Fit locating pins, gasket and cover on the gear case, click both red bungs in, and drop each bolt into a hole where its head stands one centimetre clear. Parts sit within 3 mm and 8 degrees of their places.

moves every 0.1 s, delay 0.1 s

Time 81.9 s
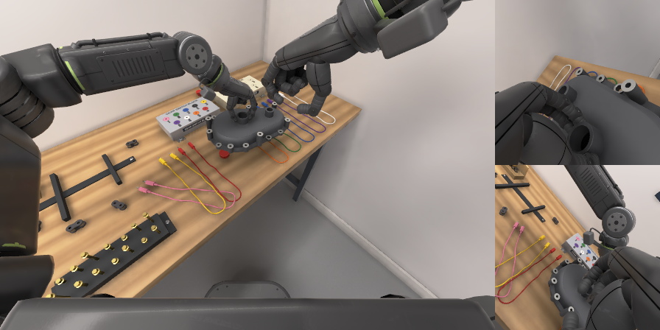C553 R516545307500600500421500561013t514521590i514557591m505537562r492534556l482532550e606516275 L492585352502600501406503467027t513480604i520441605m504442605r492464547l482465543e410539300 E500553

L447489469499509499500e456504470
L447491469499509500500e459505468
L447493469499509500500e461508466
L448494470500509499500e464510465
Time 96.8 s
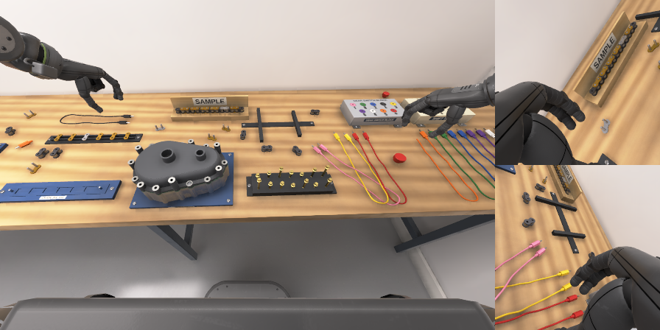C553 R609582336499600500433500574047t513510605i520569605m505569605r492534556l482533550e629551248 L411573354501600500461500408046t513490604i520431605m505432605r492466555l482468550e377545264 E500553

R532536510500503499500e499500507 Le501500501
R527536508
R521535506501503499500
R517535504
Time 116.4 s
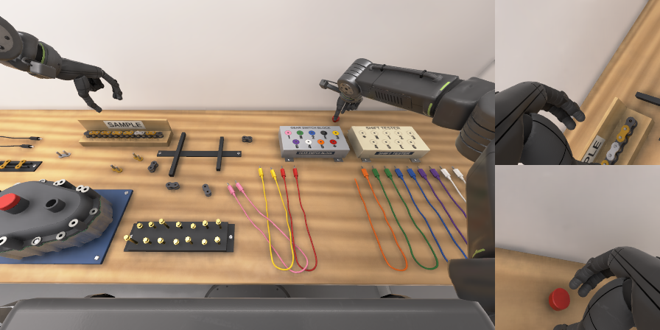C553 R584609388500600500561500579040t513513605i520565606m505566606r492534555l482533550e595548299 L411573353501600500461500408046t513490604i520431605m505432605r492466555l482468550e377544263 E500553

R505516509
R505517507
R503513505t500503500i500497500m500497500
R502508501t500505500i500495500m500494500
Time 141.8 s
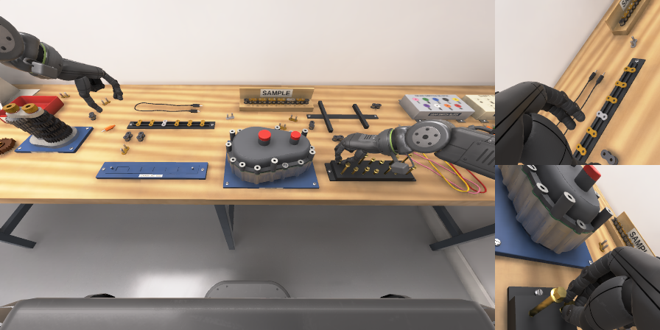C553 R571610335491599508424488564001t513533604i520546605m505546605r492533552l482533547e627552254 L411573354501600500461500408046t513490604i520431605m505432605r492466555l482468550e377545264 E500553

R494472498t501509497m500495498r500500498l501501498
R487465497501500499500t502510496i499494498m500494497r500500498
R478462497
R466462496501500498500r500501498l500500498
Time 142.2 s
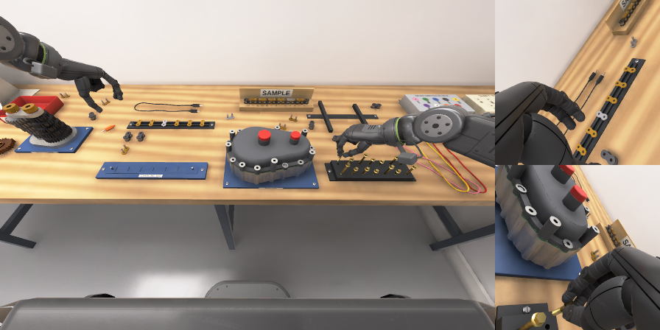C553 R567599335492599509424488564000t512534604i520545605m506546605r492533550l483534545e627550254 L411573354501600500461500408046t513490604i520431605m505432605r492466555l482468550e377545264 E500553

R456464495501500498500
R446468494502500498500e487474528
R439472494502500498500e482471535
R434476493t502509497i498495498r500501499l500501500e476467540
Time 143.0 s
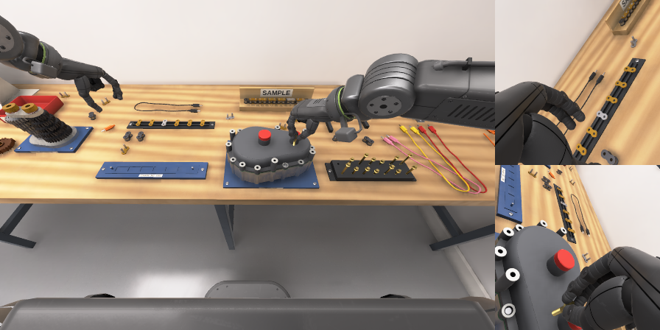C553 R525582331498599511424491564000t512533604i520545605m506546605r492535548l482535543e611530279 L411573354501600500461500408046t513490604i520431605m505432605r492466555l482468550e377544264 E500553

R431500493502500499500e445478544
R436506493502500499500e444485540
R442512493501500499500e446493536
R453518494501500499500
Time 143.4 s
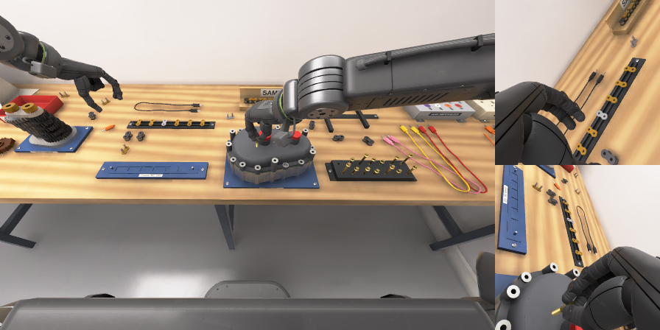C553 R502583329500599513424492564000t512533604i520545605m506546605r491536547l482535542e592524294 L411573354501600500461500408046t513490604i520431605m505432605r492466555l482468550e377544264 E500553

R463522496502500499500
R477522497
R487518498
R495511498
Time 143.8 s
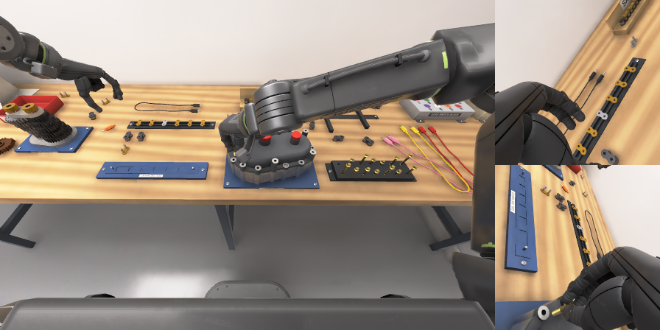C553 R491591328502599514423492564000t512533604i520545605m506546605r491536547l482535542e581527301 L411573354501600500461500408046t513490604i520431605m505432605r492466555l482468550e377544263 E500553

hold
hold
hold
hold
R500500499502500498500
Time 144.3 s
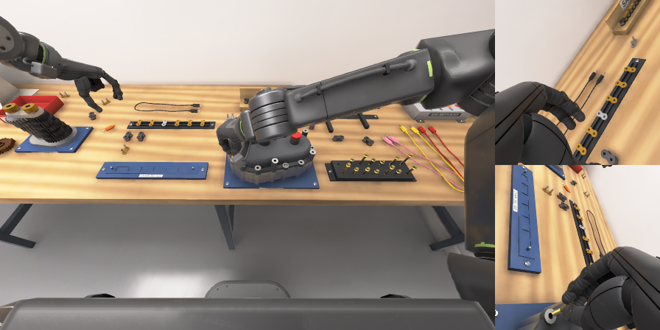C553 R490592328501599515423492564000t512533604i520545605m506546605r491536547l482535542e580528302 L411573354501600500461500408046t513490604i520431605m505432605r492466555l482468550e377545264 E500553

R500502497506500496500
R499504497508500495500
R500505497
R501506498
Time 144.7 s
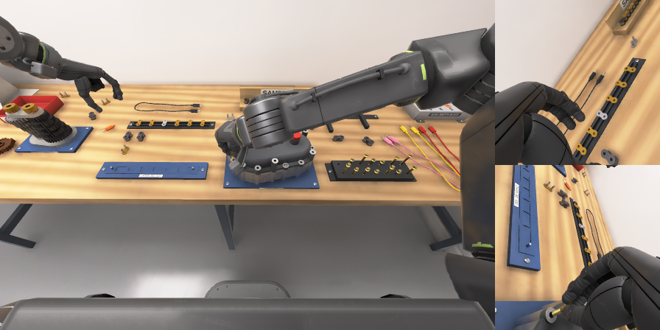C553 R490593328506597522423491563000t512533604i520545605m506546605r491536547l482535542e578527303 L411573354501600500461500408046t513490604i520431605m505432605r492466555l482468550e377545264 E500553

R501506499
R501506499
R501505499
hold
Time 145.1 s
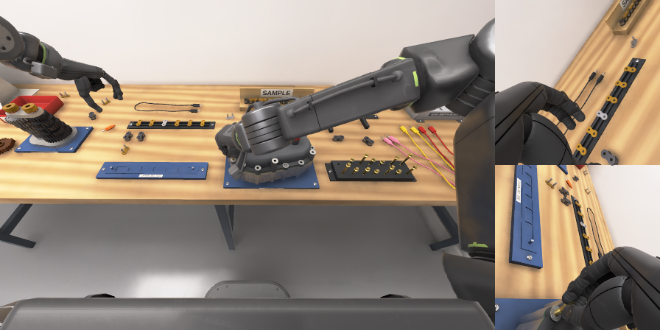C553 R490596328506597522423491563000t512533604i520545605m506546605r491536547l482535542e577529304 L411573354501600500461500408046t513490604i520431605m505432605r492466555l482468550e377544264 E500553

hold
hold
R501500499500501500500t502507498i499496499m499495498
R501499499500503500500t501502499i500499499m500498499
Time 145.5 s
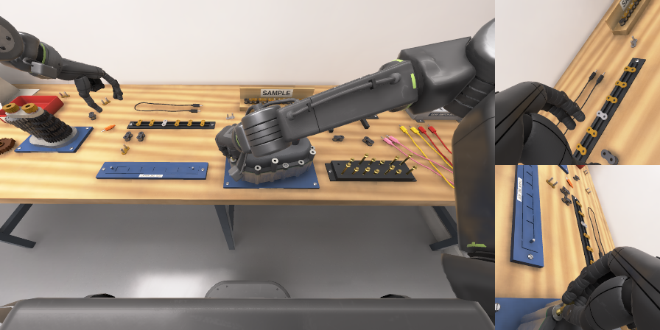C553 R490596328506597522423491563000t513533604i520545605m505546605r491536547l482535542e577529304 L411573354501600500461500408046t513490604i520431605m505432605r492466555l482468550e377545264 E500553

Rt500499500i500501500m500501500
Rt500499500i500501500m500502500
Rt500498500i500502500m500503500
R501499499t500498500i500502500m500503500
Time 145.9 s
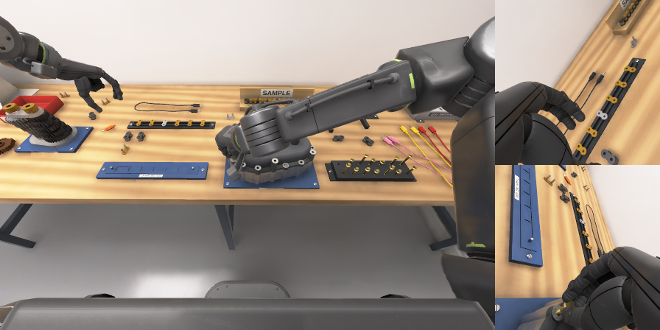C553 R490596328507597522425491565003t512532604i520547605m505548605r491536547l482535542e577529304 L411573354501600500461500408046t513490604i520431605m505432605r492466555l482468550e377545264 E500553

R501496499t500495500i500506500m500506500r500499501l500499501e499495498
R504491499t500497500i500504500m500503500
R512485499499500501500t500496501i500505500m500504500r500499505l500498504
R522480499498500503500t500497501m500502500
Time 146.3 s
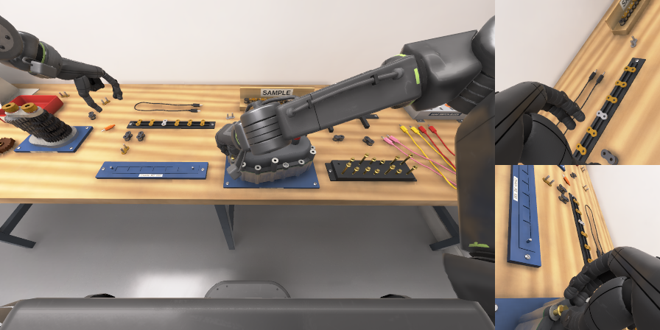C553 R492593328507597521425491565012t512528604i520552605m505553605r491535549l481534544e578527302 L411573354501600500461500408046t513490604i520431605m505432605r492466555l482468550e377544264 E500553

R537481498497500503500l501499505
R550484498497499504500r500500502e553497470
R561489498497499503500r500500502l501500503
R567492498497499503500
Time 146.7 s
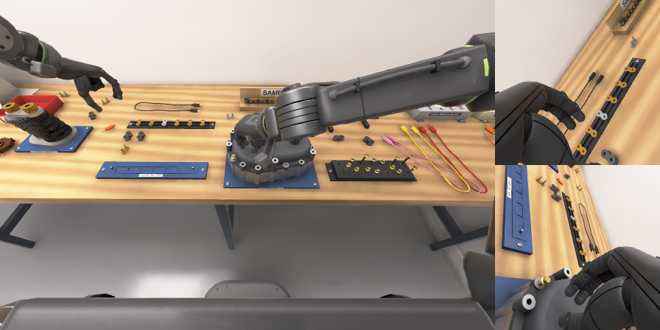C553 R507587328502598518425490565016t512525605i520554605m505554605r491535553l482533549e596526292 L411573354501600500461500408046t513490604i520431605m505432605r492466555l482468550e377544264 E500553

R571496497497499503500r500500502
R573499497497499503500
R574503497497500502500e551526440
R573505497497500502500r500499501e542529440
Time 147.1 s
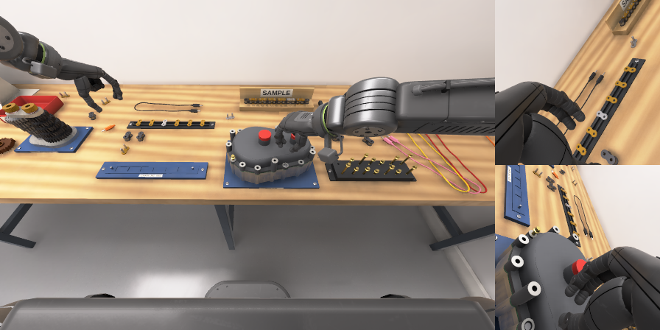C553 R532587327498599515424489565016t512525605i520554605m505554605r491535555l482533550e617534273 L411573354501600500461500408046t513490604i520431605m505432605r492466555l482468550e377545264 E500553

R571508497497500502500
R568511498497499502500
R563514498497499502500
R557517498497499502500
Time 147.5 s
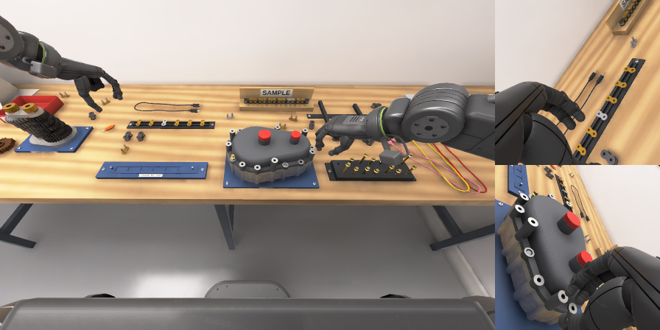C553 R555590327495599512424488564016t512525605i520554605m505554605r491534556l482533550e627546253 L411573354501600500461500408046t513490604i520431605m505432605r492466555l482468550e377544264 E500553

R548521498497499502500
R537523499497500502500
R524520499498500502500
R514515499
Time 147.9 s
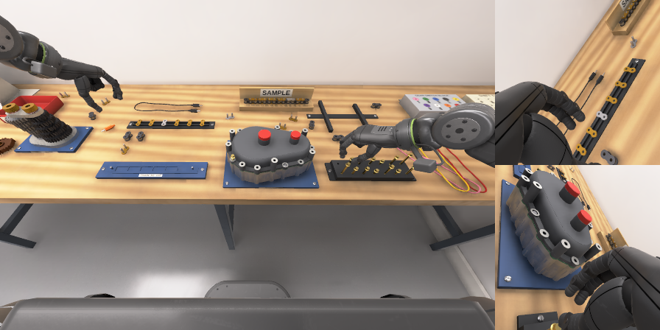C553 R569598326491599509424488564016t512525605i520554605m505554605r491534556l482533550e629553245 L411573354501600500461500408046t513490604i520431605m505432605r492466555l482468550e377544264 E500553

R507508499499500500500
hold
hold
R500500499500500500500
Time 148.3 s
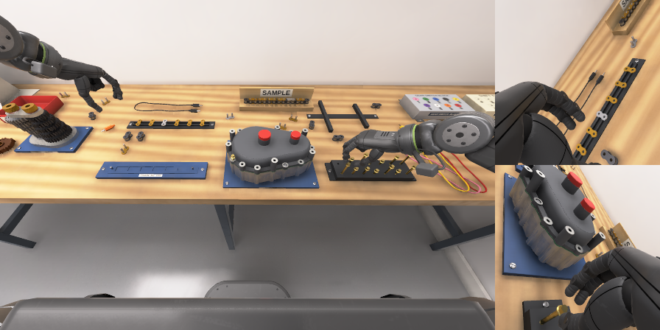C553 R571600326491599508424488564016t512525605i520554605m505554605r491534556l482533550e629553244 L411573354501600500461500408046t513490604i520431605m505432605r492466555l482468550e377544264 E500553

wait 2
R500501499
R500503499
R500506499
R500508499
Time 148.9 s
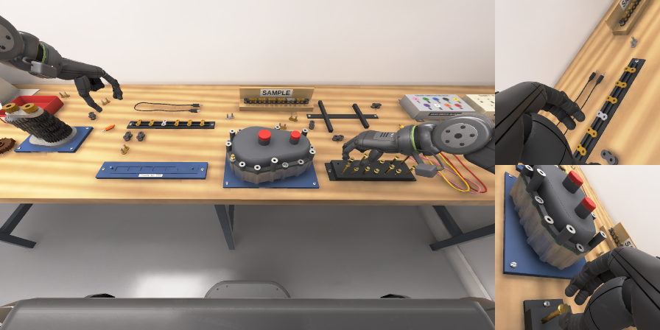C553 R571601326491599508424488564016t512525605i520554605m505554605r491534556l482533550e629553244 L411573354501600500461500408046t513490604i520431605m505432605r492466555l482468550e377544264 E500553

R500508499
R500506498t500504500i500497500m500497500
Rt500506500i500495500m500495500
R499501499t500506500m500495500
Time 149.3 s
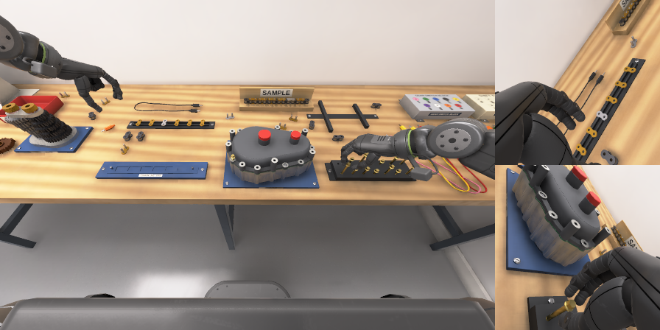C553 R571603326491599508424488564011t512528605i520551605m505552606r491534556l482533550e629554244 L411573354501600500461500408046t513490604i520431605m505432605r492466555l482468550e377544264 E500553

Rt500506500i499495500m500494500
Rt500506500i499495500m500494500
Rt501503499i499499500m500499499
Rt501508497i499498499m500498498r500500499
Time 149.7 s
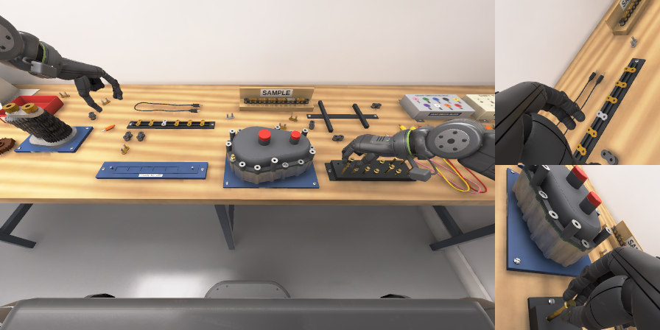C553 R571603326491599508424488564004t512531606i520548606m505548606r491534556l482533550e629553245 L411573354501600500461500408046t513490604i520431605m505432605r492466555l482468550e377544264 E500553

R501500499t502512495i499496498m499496497r500500497l500500498
Rt501511496i499495498
R500496499t501506498m500497499l500500498
R499491499t500504498r500500498l500500498
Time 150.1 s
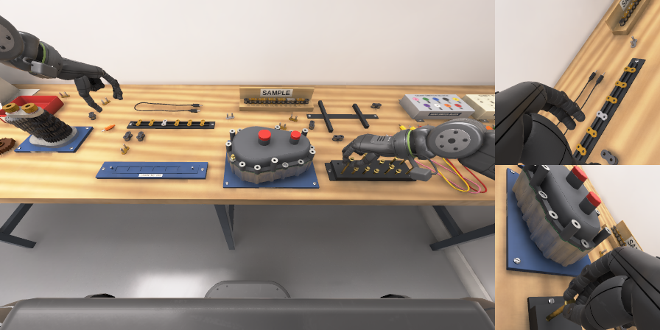C553 R571603326491599508424488564001t513535604i520549606m505547605r491534553l482533548e629554245 L411573354501600500461500408046t513490604i520431605m505432605r492466555l482468550e377544264 E500553

R497482499t500505498r500500498
R494473498500499500500t500506498i499494498r500500498l501501498
R486466498r500500498l501501498
R476463497500498500500t501506498i499495498r500500498
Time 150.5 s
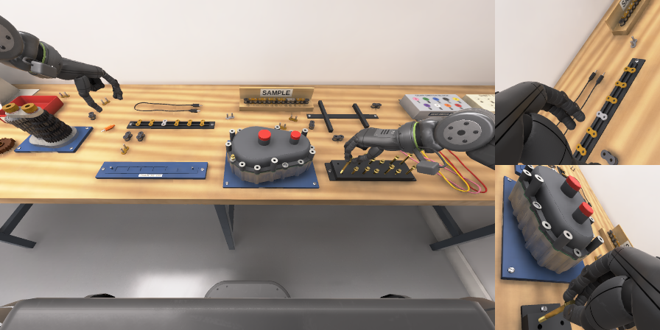C553 R569595326491599508424488564001t511534604i520547605m505547605r492534551l482534545e629552245 L411573354501600500461500408046t513490604i520431605m505432605r492466555l482468550e377544264 E500553

R462465496m500497498r500501498l500500498
R451468495500498500500
R441472495
R436477494500498501500t502508498m500496499r500501499l500501499
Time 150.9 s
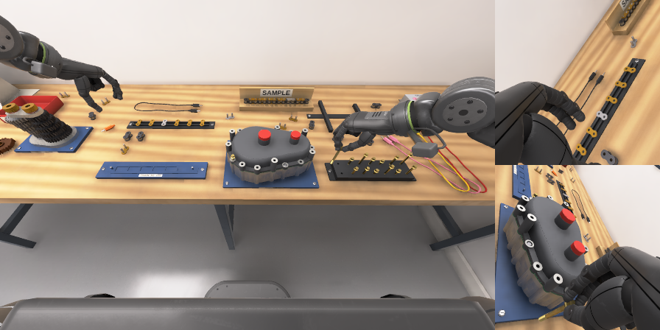C553 R553583325491599507423489562001t511534604i520547605m505547605r492534549l482534544e627545254 L411573354501600500461500408046t513490604i520431605m505432605r492466555l482468550e377544264 E500553

R434482494500498501500t502509497m499496498
R434486494500498501500t502510496i499495498m499495497r500501499e473466546
R439490494500498501500r500501499e470467543
R446493494501498501500t502509497i499494498e470471537
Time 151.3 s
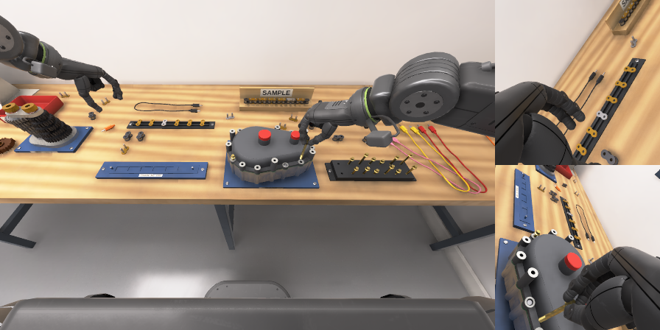C553 R530578323491599507421489561000t511535603i520547605m505547605r492535548l482535543e618533270 L411573354501600500461500408046t513490604i520431605m505432605r492466555l482468550e377544264 E500553

R461496495501498501500
R475497496500498501500
R488498498t502507498i499495499m500495499
R495499498t502505499i499496499m500496499
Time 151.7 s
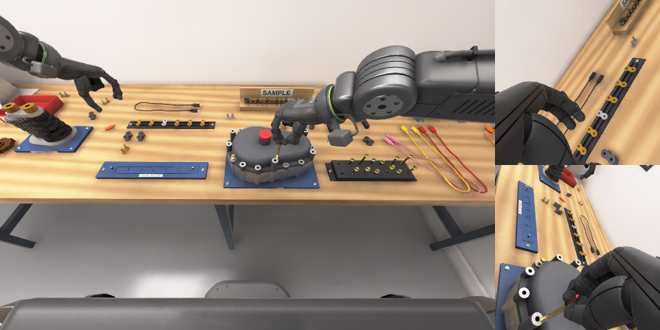C553 R519577322491599507420488559000t511535604i520547605m505547605r492536547l482535543e612528278 L411573354501600500461500408046t513490604i520431605m505432605r492466555l482468550e377544264 E500553

Rt502505498
Rt502507498i499495498
R501500499
hold
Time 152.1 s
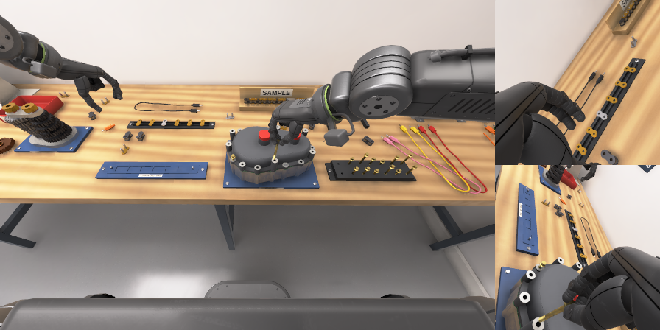C553 R519577322490599507420488559000t512534604i520546605m505546605r492536547l482535543e611528278 L411573354501600500461500408046t513490604i520431605m505432605r492466555l482468550e377544264 E500553

hold
hold
R502499500
hold
hold
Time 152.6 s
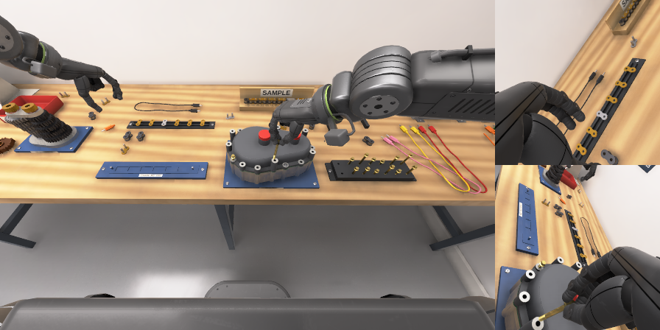C553 R519577322490599507420488559000t512534604i520546605m505546605r492536547l482535543e611528278 L411573354501600500461500408046t513490604i520431605m505432605r492466555l482468550e377544264 E500553

hold
R500500498501500499500
R499501497503500496500
R498503496505500493500
R499504496
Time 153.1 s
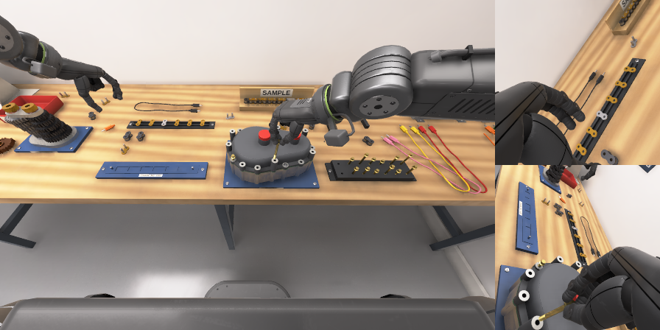C553 R519577322493599509420489559000t512534604i520546605m505546605r492536547l482535543e610527279 L411573354501600500461500408046t513490604i520431605m505432605r492466555l482468550e377544264 E500553

R500505497
R500506498
R501507499
R501507499
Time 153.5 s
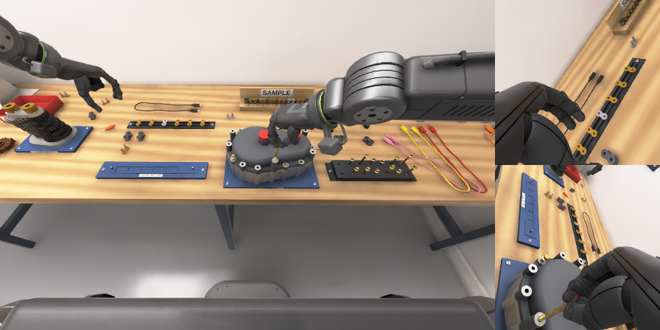C553 R519579322497599511419491558000t512534604i520546605m505546605r492536547l482535543e610527279 L411573354501600500461500408046t513490604i520431605m505432605r492466555l482468550e377544264 E500553

R501507499
R500506499
R500506499
R501506499
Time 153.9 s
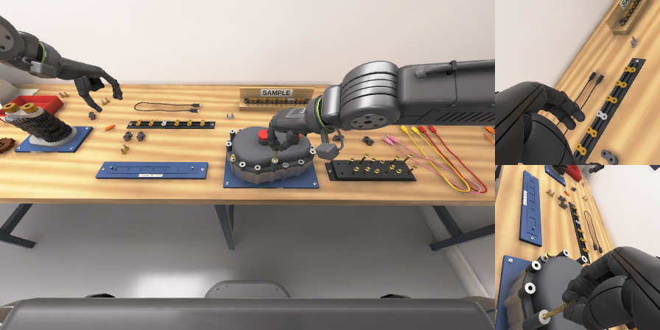C553 R519582322496599511419491558000t512534604i520546605m505546605r492536547l482535543e610528280 L411573354501600500461500408046t513490604i520431605m505432605r492466555l482468550e377544264 E500553

R501507499
R501507498t501506498i499498499
R501507499
R501506499
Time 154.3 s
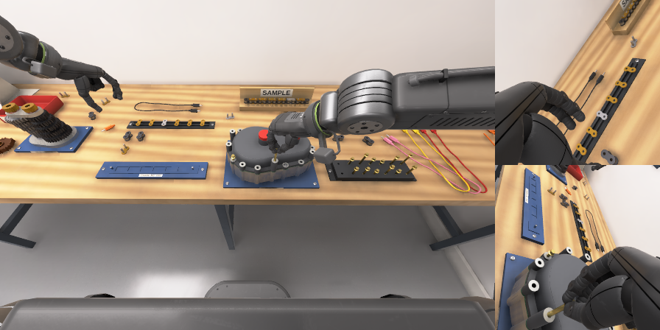C553 R519584322497599511419491558000t513537604i520546605m505546605r492536547l482535543e610529281 L411573354501600500461500408046t513490604i520431605m505432605r492466555l482467550e377544264 E500553

R501506499i499496499
R500506499
R500506499
R500506499e498499502
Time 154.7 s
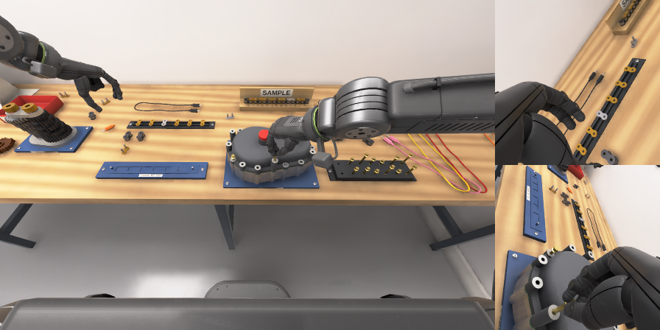C553 R519587322496599511419491558000t512536604i520547605m504546605r492536547l482535543e610531281 L411573354501600500461500408046t513490604i520431605m505432605r492466555l482467550e377544264 E500553

hold
hold
R500501499
Rt501508497m501495498
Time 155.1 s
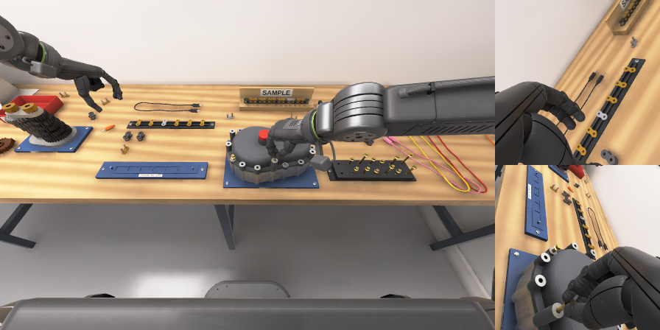C553 R519588322496599511419491558000t512536604i520547605m504546605r492536547l482535543e609530282 L411573354501600500461500408046t513490604i520431605m505432605r492466555l482467550e377544264 E500553

Rt502509496
Rm500495497
R500499499500502500500t501505498i499498499m500497498r500500501l500500501
R500499499500503500500t501496500i499502499m500503499r500497503l500499503
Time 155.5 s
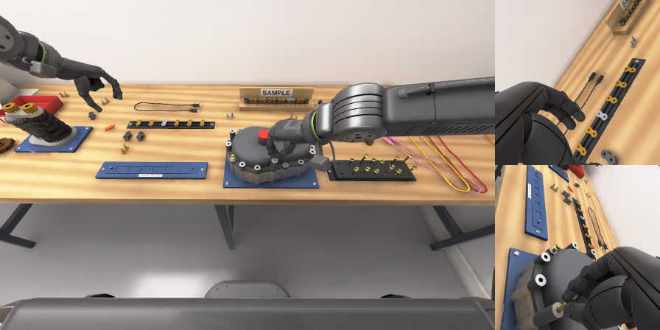C553 R519588322496599511419491558000t512536604i521547605m505546605r492536547l482535543e609530282 L411573354501600500461500408046t513490604i520431605m505432605r492466555l482467550e377544264 E500553

Rt500491501i500506500m501506500r500498507l501497505
Rt500490501i500506500m501506500l500498505
Rt500492500m500505500r500500504
Rt500497500m500502500l500500502
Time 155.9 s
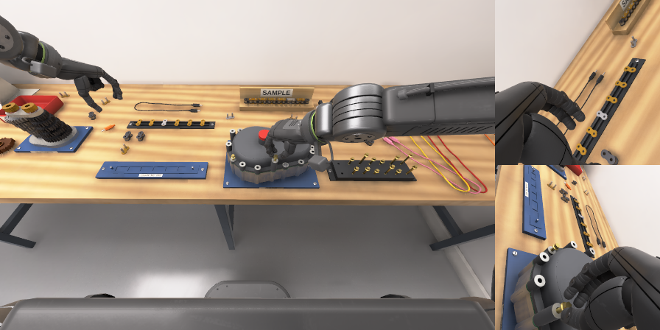C553 R519588322497599511421491560012t512527604i520552605m506552605r492534554l482533548e609530282 L411573354501600500461500408046t513490604i520431605m505432605r492466555l482467550e377544264 E500553

R502497499r500500501
R505494499t500499500r500500501
R513491501
R523492503500500501500t500501500i499500500
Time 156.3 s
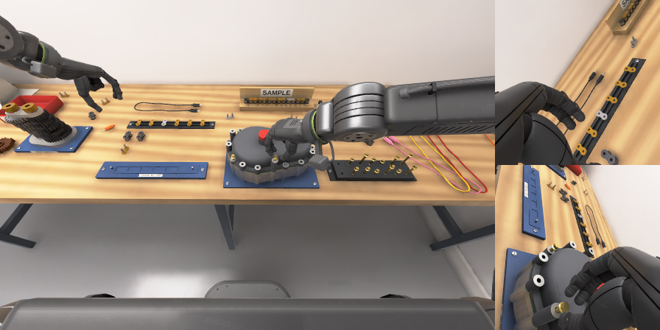C553 R520587322497599511421491560016t512525604i520553605m505553605r492534555l482533550e610530280 L411573354501600500461500408046t513490604i520431605m505432605r492466555l482467550e377544264 E500553

R538495507499499502500t500501500
R550499510
R560503512499499501500
R564507513499499501500t500499500
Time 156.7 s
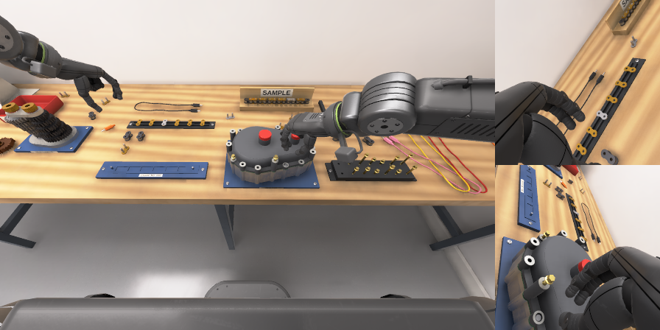C553 R533585325495599510421490560015t513526604i520553605m505553605r492534555l482533550e620537268 L411573354501600500461500408046t513490604i520431605m505432605r492466555l482467550e377544264 E500553

R565509513e521525462
R564511513499500501500e516521466
R562514512499500501500
R559517512499499501500
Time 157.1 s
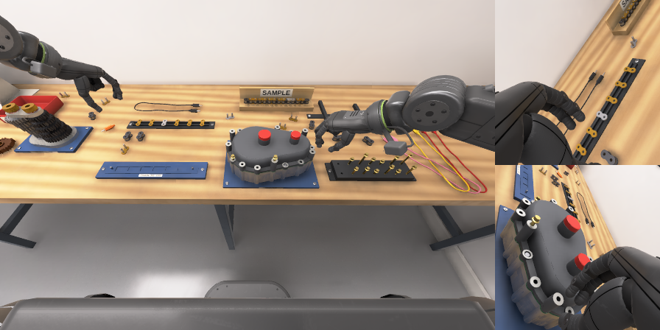C553 R556589330493599509420489560016t512525604i519553605m505553605r492534555l482533550e627546255 L411573354501600500461500408046t513490604i520431605m505432605r492466555l482467550e377544264 E500553

R553521511
R546524510500499500500
R535527507500500500500
R525527504499500500500
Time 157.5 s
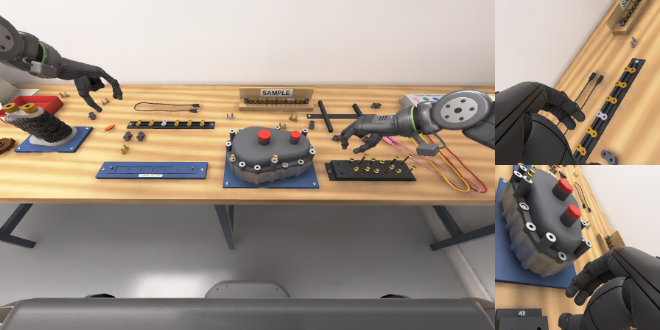C553 R574597334491599508420488559016t512525604i519553605m505553605r492534555l482533550e628550251 L411573354501600500461500408046t513490604i520431605m505432605r492466555l482467550e377544264 E500553

R515522502
R508516501500500500500
hold
R501504499
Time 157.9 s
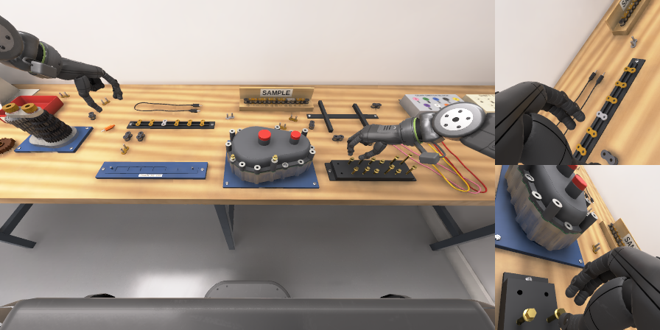C553 R579604335491599507420488559016t512525604i519553605m505553605r492534555l482533550e628552251 L411573354501600500461500408046t513490604i520431605m505432605r492466555l482467550e377544264 E500553

hold
hold
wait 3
R499498499
R498498499
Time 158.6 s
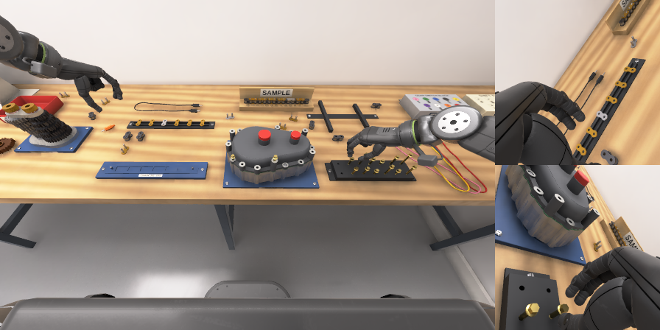C553 R579605335491599507420488559016t512525604i519553605m505553605r492534555l482533550e628552251 L411573354501600500461500408046t513490604i520431605m505432605r492466555l482467550e377544264 E500553

hold
hold
hold
R500501499
R500503499
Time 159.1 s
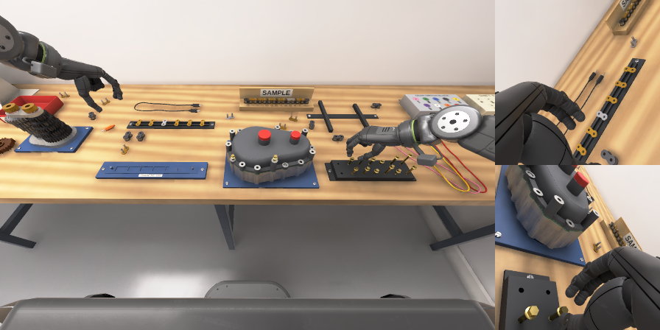C553 R579605335491599507420488559016t512525604i519553605m505553605r492534555l482533550e628552251 L411573354501600500461500408046t513490604i520431605m505432605r492466555l482467550e377544264 E500553

R500507499
R500509499
R500508499
R500506499t500502500i500498500m500498500
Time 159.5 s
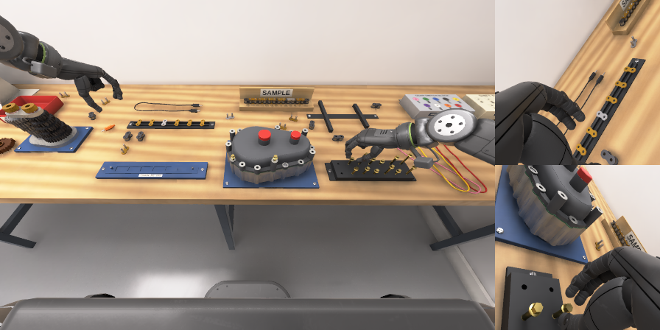C553 R579608335491599507420488559016t512525604i519553605m505553605r492534555l482533550e628552252 L411573354501600500461500408046t513490604i520431605m505432605r492466555l482467550e377544264 E500553

Rt500505500i500496500m500495500
R500501499500499500500
Rt500504500i500496500m500495500
Rt500504500i500496500m500495500
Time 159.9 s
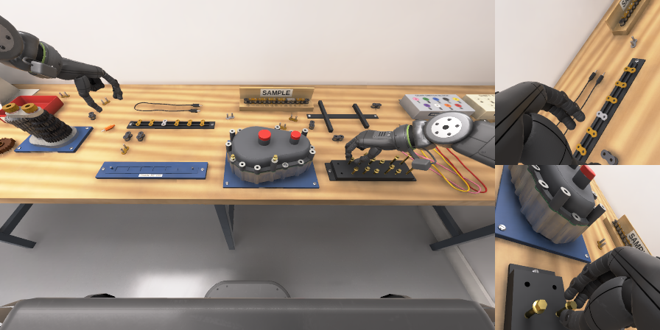C553 R579609335491599507420488558007t513529604i520549605m506549605r492534555l482533550e628552252 L411573354501600500461500408046t513490604i520431605m505432605r492466555l482467550e377544264 E500553

Rt500499500i500496500m499500500
Ri500495500m500501500
Rt500505499i500499500m500497499
Rt501511497i499498499m500494498r500500498l500501499
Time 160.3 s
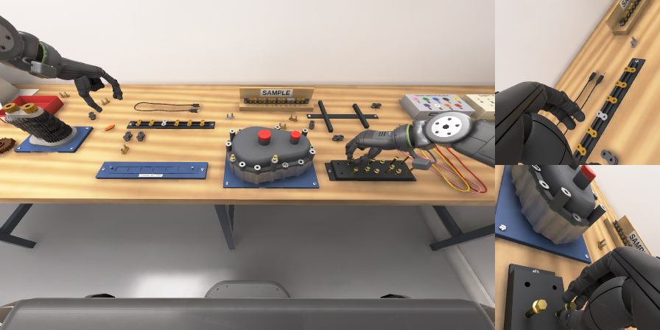C553 R579609335491599507420488558006t512528605i520546606m505548605r492534555l482533550e628552252 L411573354501600500461500408046t513490604i520431605m505432605r492466555l482467550e377544264 E500553

Rt501511497l501500498
R500499499i499497498r500500497l501500498
R500496499t500507498l500500498
R500491499r500500498l500500498
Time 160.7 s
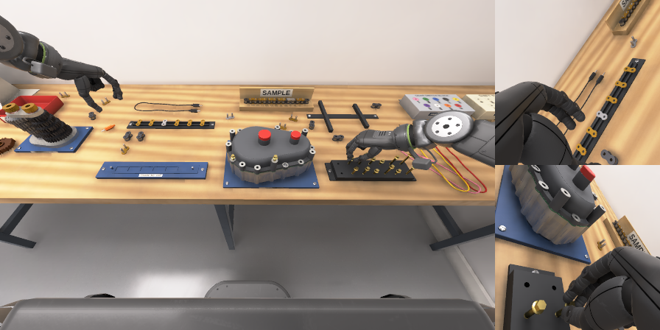C553 R579608335491599507420488558001t513532604i519546605m505546605r492534552l483533547e628552252 L411573354501600500461500408046t513490604i520431605m505432605r492466555l482467550e377544264 E500553

R497481500i500497499r500500498l500500498
R493471501r500500498
R485464505r500500498l500501498e497488508
R476460509m500495498r500501498e495484516
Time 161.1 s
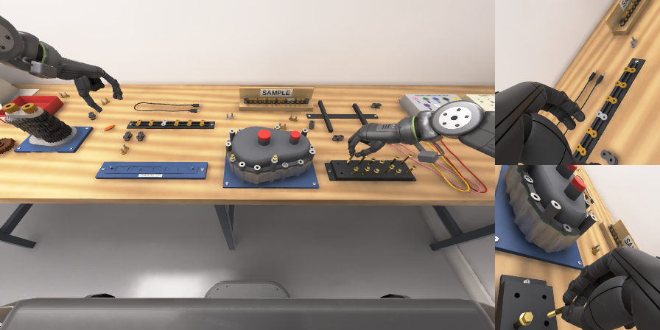C553 R577600336491599507420488558001t513533604i520545605m505546605r492533550l482533545e628550253 L411572354501600500461500408046t513490604i520431605m505432605r492466555l482467550e377544264 E500553

R465460514e491478525
R455462518e486475534
R446466522e480471541
R441472524t501507498r499501499l500501499e475470544
